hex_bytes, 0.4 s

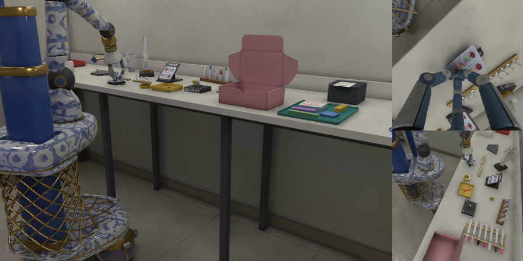R -411 315 1905, 4 95 32, 26 -32 91, 8, tips 0 -15 148, 7 4 147, -12 7 147. Base. Camera 1153, 0 30 95, 100 1 0

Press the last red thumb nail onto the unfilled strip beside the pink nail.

800800800800800800F6B80081D7F27EC7F77F3800800800800800800
